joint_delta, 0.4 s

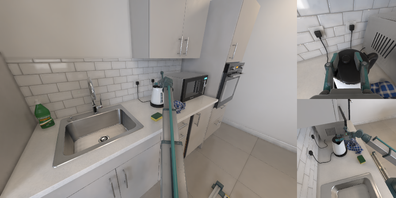R joints 42 116 171 183 27 -48 -26, 797 -568 243, 89 -34 -30, -36 -93 0, 46. Torso joints 377. Base. Camera 30 115 494, 75 -55 -38, -59 -81 0

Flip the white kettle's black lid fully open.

R499499501501500502500460 B500500500
